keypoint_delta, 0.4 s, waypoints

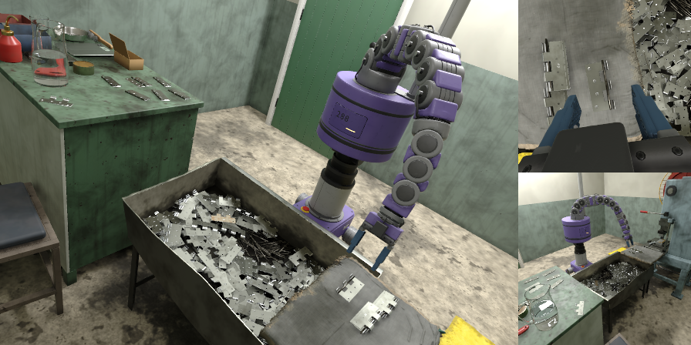R 454 621 718, -28 91 -30, -74 -1 67, 68. Base. Camera 1344, 13 50 86, 97 -24 0

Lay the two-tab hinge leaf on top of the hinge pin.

R500499499503500498496499505 B500500500
